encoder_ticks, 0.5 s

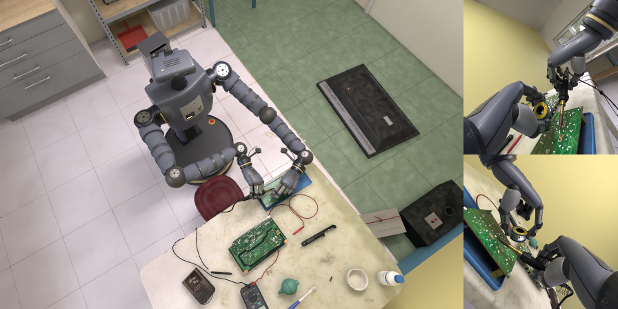R joints 94 12 -96 94 20 -96 71, 655 -30 855, 52 -43 -73, 84 12 53, 14, tips 16 32 125, 22 60 126, 4 60 125, -13 59 121, -27 57 109. L joints 66 15 -30 45 113 -68 -68, 709 47 842, 14 -73 -67, -23 63 -74, 35, tips 16 -22 124, 23 -72 125, 6 -72 125, -10 -43 56, -22 -42 51. Torso joints 453. Base. Camera 862 -283 2137, -31 21 -93, 63 78 -4
3123,2183,958,3112,2278,956,2854,14,16,32,125,22,60,126,4,60,125,-13,59,121,-27,57,109,2795,2216,1705,2561,3332,1274,1274,35,16,-22,124,23,-72,125,6,-72,125,-10,-43,56,-22,-42,51,453,0,0,2048

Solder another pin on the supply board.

3118,2180,955,3108,2274,958,2855,0,15,49,120,20,49,122,4,56,123,-12,58,121,-27,57,109,2791,2216,1708,2555,3333,1271,1265,20,16,-38,120,22,-65,123,6,-64,123,-10,-43,56,-22,-41,51,453,0,0,2048
